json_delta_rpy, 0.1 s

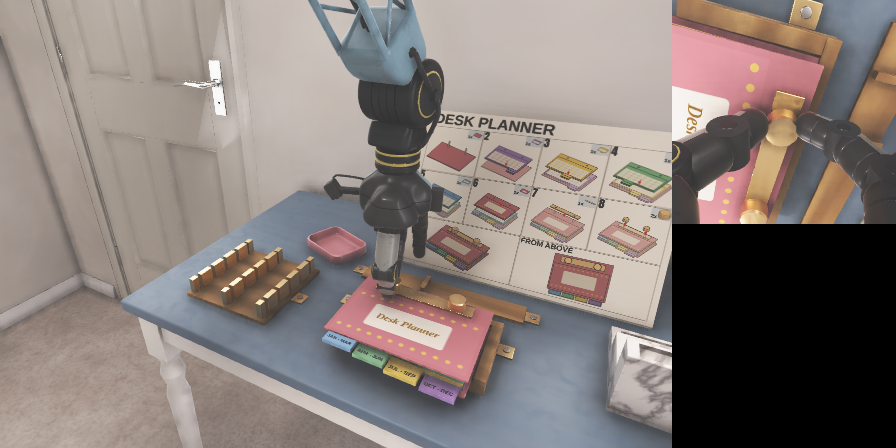R 770 -234 76, 0 0 -100, 93 37 0, 18, tips 0 -23 175, 30 103 174, 0 18 177, -30 97 176. Base. Camera 293 -522 450, 68 57 -46, 63 -77 -2

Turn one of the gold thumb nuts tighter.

{"arm": {"rotation": {"roll": 0.0, "pitch": 0.1, "yaw": -3.2}, "grip": 0.02}}
